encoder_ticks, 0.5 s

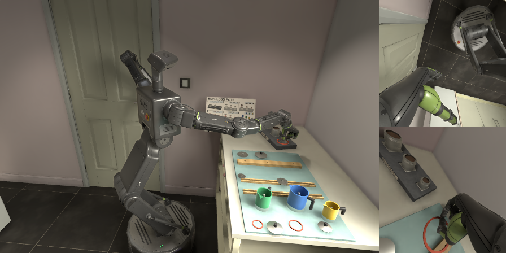R joints 76 37 -54 38 65 -59 -5, 691 -420 131, 1 1 -100, 100 0 1, 0, tips 18 38 106, 19 52 108, 6 44 65, -10 42 58, -22 41 52. L joints 16 133 -61 138 116 -70 31, 22 379 162, -88 -37 -30, -21 -25 94, 96, tips 15 12 123, 21 -106 124, 4 -106 125, -13 -107 122, -28 -104 102. Torso joints 457. Base. Camera -453 -1164 785, 46 78 -42, 87 -50 2
2908,2466,1429,2475,2792,1374,1988,0,18,38,106,19,52,108,6,44,65,-10,42,58,-22,41,52,2233,3565,1359,3620,3364,1247,2404,96,15,12,123,21,-106,124,4,-106,125,-13,-107,122,-28,-104,102,457,0,0,2048

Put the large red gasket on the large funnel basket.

2908,2469,1428,2483,2790,1372,1993,0,18,42,104,19,48,106,6,45,65,-10,41,58,-21,41,53,2234,3566,1356,3621,3363,1249,2402,96,15,12,123,21,-106,124,4,-106,125,-13,-107,122,-28,-104,102,457,99,13,2221
